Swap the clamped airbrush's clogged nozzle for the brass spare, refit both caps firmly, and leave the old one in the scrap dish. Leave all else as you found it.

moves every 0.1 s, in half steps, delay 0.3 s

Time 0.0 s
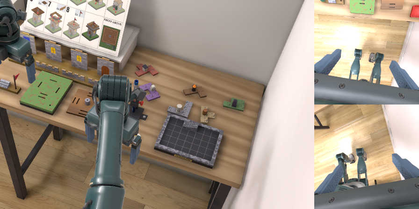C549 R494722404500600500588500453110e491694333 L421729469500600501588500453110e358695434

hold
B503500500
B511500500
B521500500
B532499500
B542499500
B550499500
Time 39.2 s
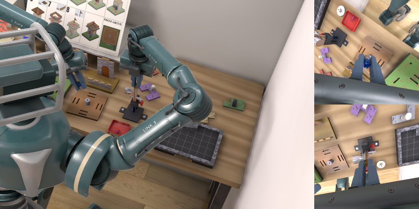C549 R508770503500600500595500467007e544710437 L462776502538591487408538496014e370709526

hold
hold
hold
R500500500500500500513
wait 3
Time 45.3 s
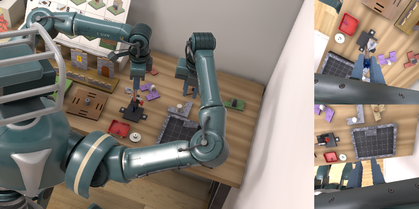C549 R550752480500600500597500478020e554719408 L508769502501600501512499599014e434720514

L499502501500610500500
L499502501499610501500
L499502501499610501500
L499500501500610500500
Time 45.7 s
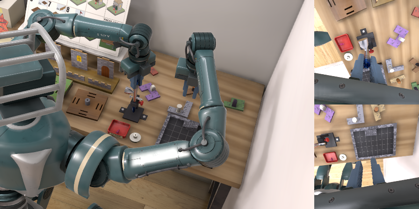C549 R550752480500600500597500478020e554719408 L508769502501600500582499557014e434723515

L499500501500610500500
L499500501499610501500
L500500500499610501500
L500498500500610500500
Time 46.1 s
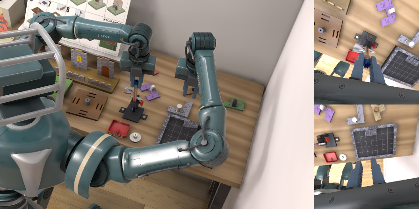C549 R550752480500600500597500478020e554719408 L508769502501600500598500478014e435727516

L500498500499602499500
L500498500499564499500
L500498500500524500500
hold
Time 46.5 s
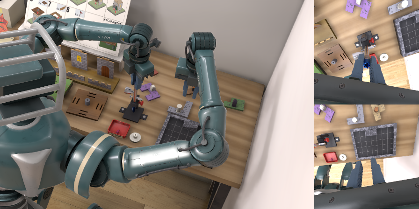C549 R550752480500600500597500478020e554719408 L508769502500600500550500413014e436730517

hold
L500498500500494500510
L500500500500484500508
L500500500500450500500
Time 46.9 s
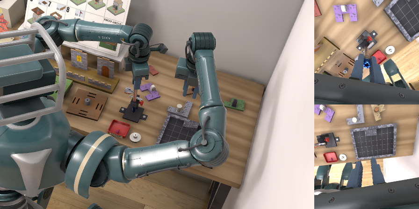C549 R550752480500600500597500478020e554719408 L508769502500600500523500403014e436731517

L500502500500414500500e497486497
L500500500500398500500
L499500499500396500500
L499500499499396501500
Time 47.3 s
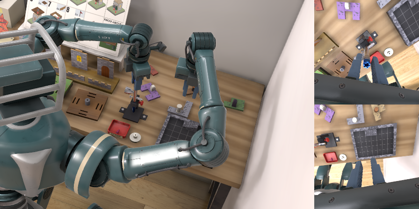C549 R550752480500600500597500478020e554719408 L508769502500600500540500408022e436730517

L500500500500394500500
L501500501500394500500
L500500500500394500500
L500500500501394501500
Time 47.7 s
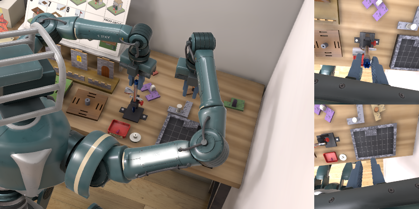C549 R550752480500600500597500478020e554719408 L508769502500600500593500463022e435727517

L500498500501396501500
L500500500500394500500e497480492
L500500500500394500500
L500500500500394500500
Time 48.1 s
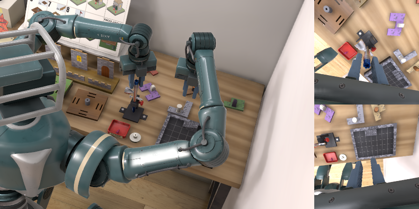C549 R550752480500600500597500478020e554719408 L508769502500600500591500541022e435725516

L500500500500394500500
L500500500500394500500
L500498500501394501500
L500500500501394501500
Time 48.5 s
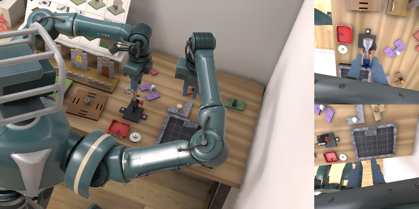C549 R550752480500600500597500478020e554719408 L508769502500600500534500594022e434721514

L500500500500394500500
L500500500500396500500e498478485
L500500500500396500500
L500498500500394500500
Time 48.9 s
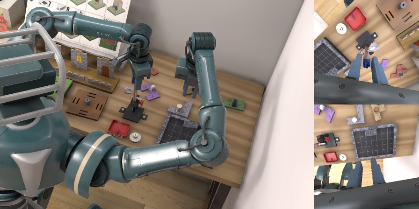C549 R550752480500600500597500478020e554719408 L508769502500600500456500590022e434718512

L500500500501394501500
L500500500501394501500
L500498500500396500500
L500500500500396500500
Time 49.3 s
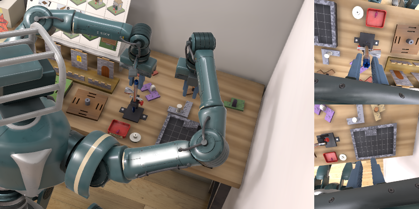C549 R550752480500600500597500478020e554719408 L508769502500600500405500531022e433713509

L500500500500394500500
L500500500500394500500
L499500499499402501500e502482474
L500500500500440500500
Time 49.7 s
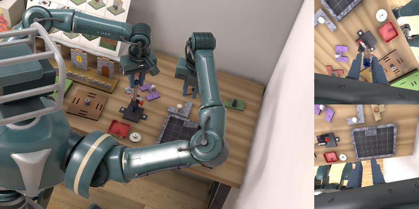C549 R550752480500600500597500478020e554719408 L508769502500600500411500454022e433710505

L501498499500478500500
L500500500
L500500500500500500485
L500500500500502500500
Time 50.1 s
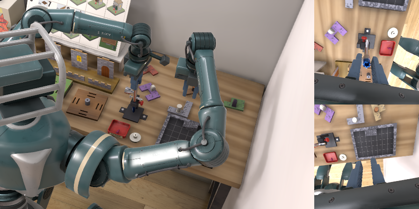C549 R550752480500600500597500478020e554719408 L508769502500600500458500409022e433706500

hold
hold
L500500500500508500500
L500500500500546500500
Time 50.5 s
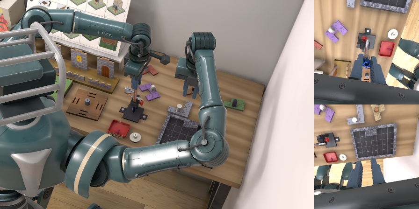C549 R550752480500600500597500478020e554719408 L508769502500600500460500408015e434706500

L500500500500588500500
L500500500500606500500
L500500500499610499500
L500500500499610499500
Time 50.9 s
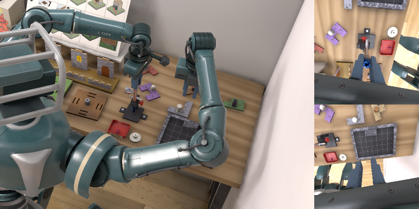C549 R550752480500600500597500478020e554719408 L508769502500600500446500416014e434707501

L500500500500612500500
L500500500500612500500
L500502500499610499500
L500502500499610499500
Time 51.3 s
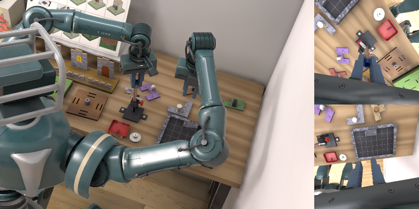C549 R550752480500600500597500478020e554719408 L508769502500600500402500481014e433711506

L500502500499610499500
L500502500499610499500e499514513
L500502500499612499500
L500502500500612500500
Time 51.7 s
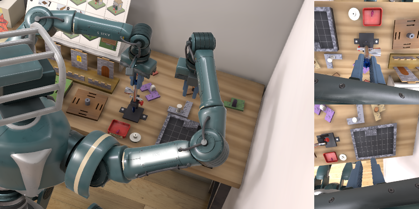C549 R550752480500600500597500478020e554719408 L508769502500600501421499561014e434716510

L500502500500610500500
L500502500497610500500
L500502500497610500500
L500502500499612499500
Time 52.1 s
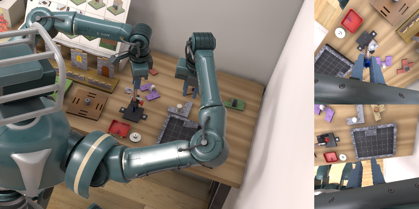C549 R550752480500600500597500478020e554719408 L508769502500600501492499600014e434719513

L500502500500610500500
L500502500500612500500
L500502500499612501500
L500502500499610501500e501510501
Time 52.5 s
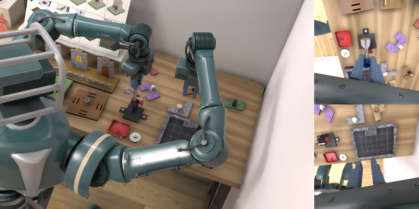C549 R550752480500600500597500478020e554719408 L508769502501600500569499573014e434723515

L500502500499610499500
L500502500499610499500
L500502500500610500500
L500502500500612500500
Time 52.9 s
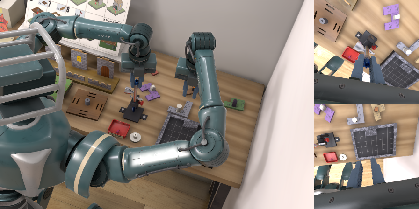C549 R550752480500600500597500478020e554719408 L508769502500600500600500498014e435726516

L500502500499612501500
L500502500499610501500
L500502500499604499500
L497502500499564499500
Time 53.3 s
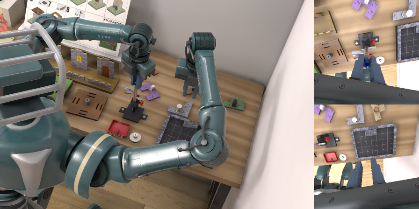C549 R550752480500600500597500478020e554719408 L508769502500600500565500424014e436729517

L499502501500522500500
hold
hold
L499502499499496501510
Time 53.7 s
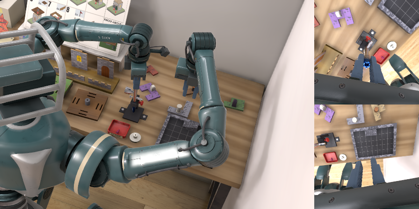C549 R550752480500600500597500478020e554719408 L508769502500600500502500400014e436731517

L499502499499484501508
L500502500500448500500
L500500500501410501500
L500498500501392501500
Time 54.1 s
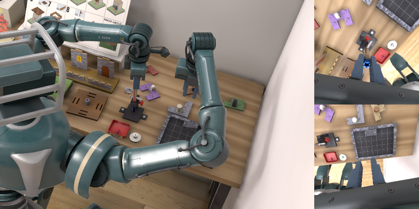C549 R550752480500600500597500478020e554719408 L508769502500600500501500400018e436731517

L500500500500390500500e494482497
L500500500500390500500
L500500500500390500500
L500500500501390501500
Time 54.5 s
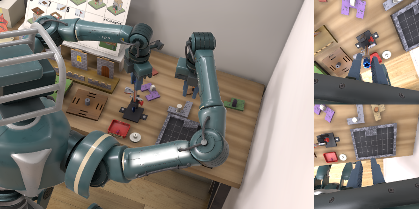C549 R550752480500600500597500478020e554719408 L508769502500600500555500417022e436730517

L500500500501390501500
L500500500500390500500
L500500500500390500500
L501498501500390500500
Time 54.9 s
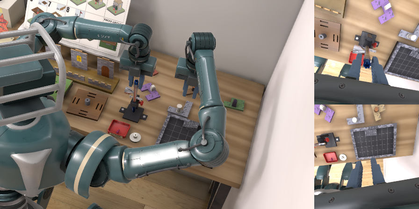C549 R550752480500600500597500478020e554719408 L508769502500600500599500485022e435727516

L500500500500390500500
L500500500501390501500
L500500500501390501500e497478489
L500500500500390500500
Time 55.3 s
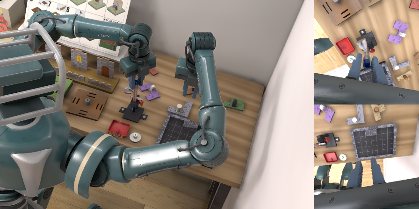C549 R550752480500600500597500478020e554719408 L508769502500600500578500563022e434724515

L500498500500390500500
L500498500501390501500
L500500500501390501500
L500500500500390500500
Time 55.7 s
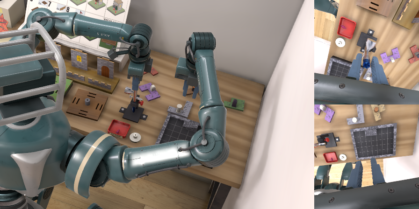C549 R550752480500600500597500478020e554719408 L508769502500600500506500600022e434720514

L500500500500390500500
L500500500501390501500
L500500500501390501500e500478479
L500500500500390500500
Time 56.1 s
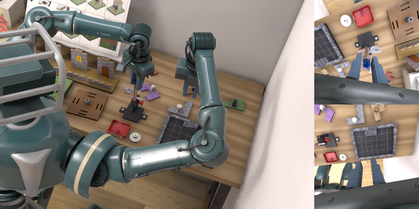C549 R550752480500600500597500478020e554719408 L508769502500600500430500572022e433716511

L500498500500390500500
L500500500500392500500
L500500500500390500500
L500500500500390500500
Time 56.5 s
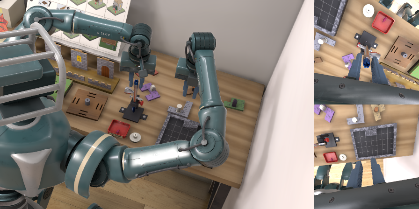C549 R550752480500600500597500478020e554719408 L508769502500600500400500496022e433712507

L500498500500398500500
L500500500499436501500
L500500500499476501500
hold
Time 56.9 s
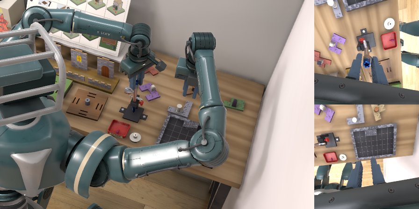C549 R550752480500600500597500478020e554719408 L508769502500600500435500424022e433708503

L500500500500502500486
hold
hold
L500500500
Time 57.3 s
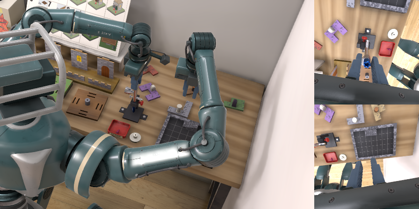C549 R550752480500600500597500478020e554719408 L508769502500600499460499408022e433707502

L500500500500508500500
L500500500500546500494
L500500500500588500500
L500500500500606500500e498514517
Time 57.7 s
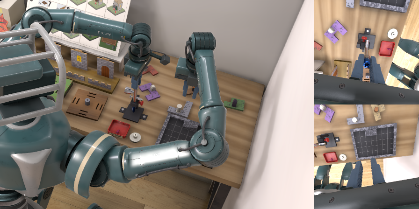C549 R550752480500600500597500478020e554719408 L508769502500600499459499409014e433707502

L500500500499608499500
L500500500499610499500
L500500500499610499500
L500500500499612499500
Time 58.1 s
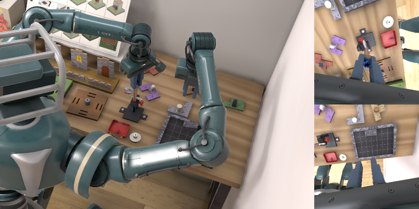C549 R550752480500600500597500478020e554719408 L508769502499600500417499444013e434710505

L500500500499612499500
L500502500499610499500
L500502500499610499500
L500502500499610499500e499512510
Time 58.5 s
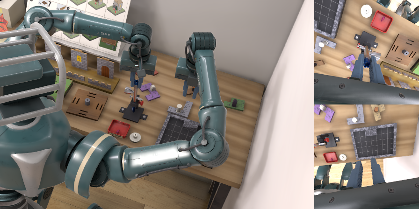C549 R550752480500600500597500478020e554719408 L508769502499600500403499524013e434714509

L499502499499610499500
L499502499500612500500
L500502500500610500500
L499502501499610499500
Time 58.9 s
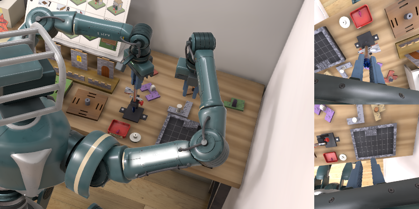C549 R550752480500600500597500478020e554719408 L508769502500600500452500588013e434718512

L499502501499612499500
L499502501500612500500
L499502501499610501500
L499502501499610501500
